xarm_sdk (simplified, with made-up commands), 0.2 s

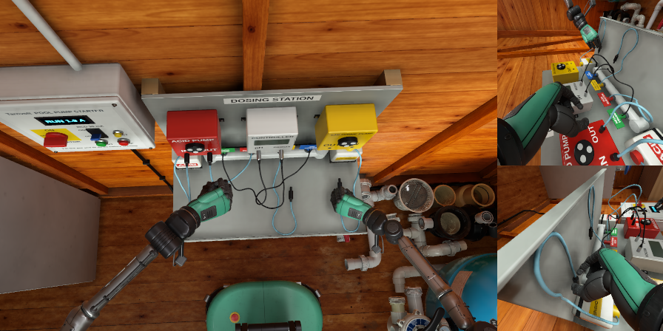R 537 -246 16, 77 -4 -64, 5 100 0, 9, tips 15 30 124, 16 64 125, 7 44 74, -10 40 66, -22 39 60. L 524 145 260, 78 0 -63, 0 100 0, 10, tips 15 -29 124, 15 -65 125, 6 -43 74, -10 -40 66, -21 -39 59. Camera 333 77 1156, 26 -2 -97, -4 -100 1
right.set_servo_cartesian([536.9, -246.4, 15.9, -179.8, 50.2, 177.2])
right.set_gripper_position(84)
right.move_thumb(14.8, 29.6, 124.3)
right.move_index(15.6, 64.2, 125.5)
right.move_middle(6.6, 44.1, 74.0)
right.move_ring(-9.8, 39.9, 65.7)
right.move_little(-21.5, 38.9, 59.5)
left.set_servo_cartesian([523.6, 145.5, 259.7, 179.7, 50.8, 179.9])
left.set_gripper_position(91)
left.move_thumb(15.0, -28.9, 124.0)
left.move_index(15.0, -65.1, 125.1)
left.move_middle(6.4, -43.3, 74.0)
left.move_ring(-9.8, -40.3, 66.1)
left.move_little(-21.0, -38.7, 59.1)

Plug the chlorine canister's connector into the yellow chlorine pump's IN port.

right.set_servo_cartesian([537.1, -246.0, 10.7, -184.0, 49.8, 173.9])
right.set_gripper_position(19)
right.move_thumb(14.8, 34.6, 124.3)
right.move_index(15.6, 59.3, 125.4)
right.move_middle(6.6, 44.1, 74.2)
right.move_ring(-9.9, 39.8, 65.7)
right.move_little(-21.2, 38.9, 59.4)
left.set_servo_cartesian([523.6, 145.4, 259.7, 179.7, 50.8, 179.9])
left.set_gripper_position(94)
left.move_thumb(14.9, -28.9, 124.1)
left.move_index(14.8, -64.6, 125.3)
left.move_middle(6.3, -43.4, 74.2)
left.move_ring(-9.8, -40.4, 65.6)
left.move_little(-20.7, -38.7, 59.1)
